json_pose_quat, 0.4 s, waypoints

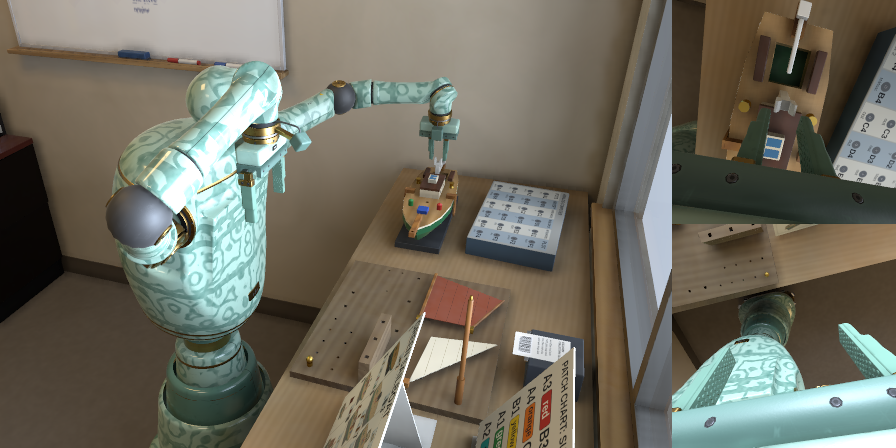R 303 -199 1279, 0 0 -100, 0 -100 0, 110. L 475 649 1035, 1 15 -99, 100 1 1, 29. Base. Camera 749 -1092 1800, -28 82 -50, 95 32 -1
{"right": {"position": [0.303, -0.199, 1.279], "rotation": [0.001, 1.000, 0.000, 0.000], "gripper": 0.110}, "left": {"position": [0.475, 0.649, 1.035], "rotation": [0.052, -0.703, -0.707, -0.057], "gripper": 0.029}, "base": [0.000, 0.000, 0.000]}

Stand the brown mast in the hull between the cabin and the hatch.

{"right": {"position": [0.303, -0.199, 1.278]}, "left": {"position": [0.493, 0.568, 1.030], "rotation": [-0.110, -0.606, -0.784, 0.078]}}
